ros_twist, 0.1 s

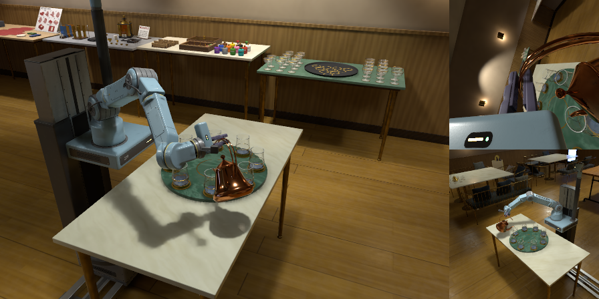R 723 -178 285, 60 80 3, 44 -30 -84, 9. Base. Camera 1141 -1176 827, -34 81 -47, 92 39 0

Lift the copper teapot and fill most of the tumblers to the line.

twist: {linear: {x: -0.009, y: 0.004, z: -0.004}, angular: {x: -0.19, y: -0.13, z: -0.04}}
gripper: {position: 0.000}
cmd_vel: {linear: {x: 0.000, y: 0.000}, angular: {z: 0.00}}
